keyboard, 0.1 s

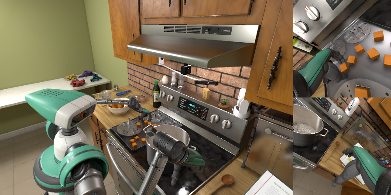R 124 500 428, 0 100 0, 82 0 57, 96, tips 15 -12 123, 21 106 124, 4 106 125, -13 107 122, -28 104 102. L -28 756 1165, 1 100 -1, -84 0 -54, 36, tips 15 -21 124, 24 -72 125, 6 -73 126, -10 -41 66, -21 -39 60. Base. Camera 784, -1 42 91, 100 3 0

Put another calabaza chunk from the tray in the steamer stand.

L> f1 x9 thumb 0 -2 0 index 0 2 0 middle 0 3 0
